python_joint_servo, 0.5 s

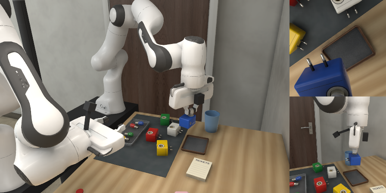R joints -3 1 -7 151 96 92 -152, 493 -227 226, 26 96 8, 97 -26 1, 66. L joints 11 26 17 98 -9 58 -179, 658 74 175, 0 0 -100, 50 87 0, 21. Camera 895 -734 577, -45 81 -38, 88 47 -3
right.servo_j([-0.059, 0.017, -0.119, 2.628, 1.679, 1.601, -2.651])
right.gripper.move(0.066)
left.servo_j([0.195, 0.455, 0.290, 1.705, -0.150, 1.009, -3.129])
left.gripper.move(0.021)

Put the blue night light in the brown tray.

left.servo_j([0.194, 0.554, 0.225, 1.694, -0.152, 0.914, -3.160])
left.gripper.move(0.012)
